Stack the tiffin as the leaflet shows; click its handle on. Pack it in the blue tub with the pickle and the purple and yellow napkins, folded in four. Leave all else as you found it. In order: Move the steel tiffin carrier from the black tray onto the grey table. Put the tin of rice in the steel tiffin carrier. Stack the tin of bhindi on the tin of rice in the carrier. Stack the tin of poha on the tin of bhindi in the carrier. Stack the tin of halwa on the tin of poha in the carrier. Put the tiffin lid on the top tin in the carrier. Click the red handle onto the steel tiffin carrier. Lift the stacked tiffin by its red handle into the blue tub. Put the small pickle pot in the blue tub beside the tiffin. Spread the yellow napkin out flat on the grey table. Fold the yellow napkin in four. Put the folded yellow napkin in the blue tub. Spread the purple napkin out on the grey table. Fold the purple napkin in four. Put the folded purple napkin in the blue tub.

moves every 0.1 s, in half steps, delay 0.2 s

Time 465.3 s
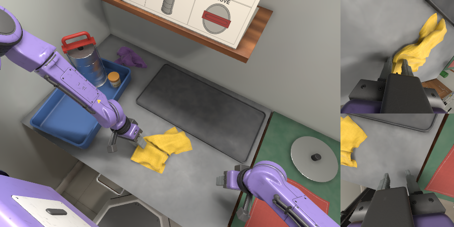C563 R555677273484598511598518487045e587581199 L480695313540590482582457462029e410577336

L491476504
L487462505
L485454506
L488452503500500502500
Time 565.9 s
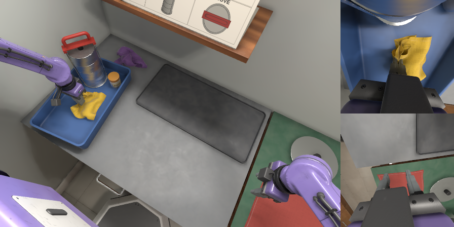C563 R576664270493600504548500588046e587581189 L412695361503600499591497459003e381568328

L476500512506500515500
L481500509505500511500
L489500505
hold
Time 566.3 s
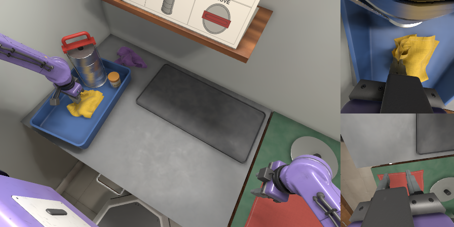C563 R576664270493600504548500588046e587581189 L407695363493600502591507459003e385567330

hold
hold
hold
hold
L498500500500500502527
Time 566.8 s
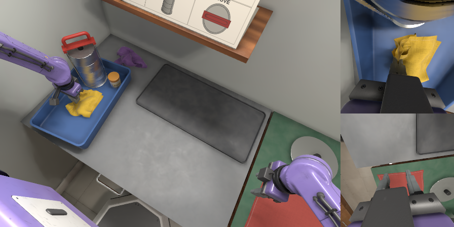C563 R576664270493600504548500588046e587581189 L406695363492600503591509459003e387566330

L496500501
L493500504502500501500
L491500504502500501500
L489500505503500503500
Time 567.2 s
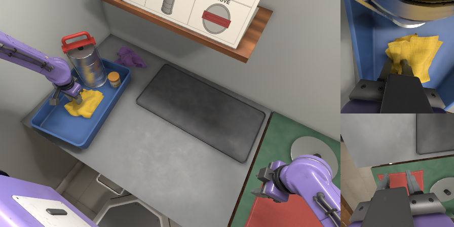C563 R576664270493600504548500588046e587581189 L405695364491600503591509459030e387566330

L489500505
L485498508503498505500
L481498509504498507500
L478494511505500511500
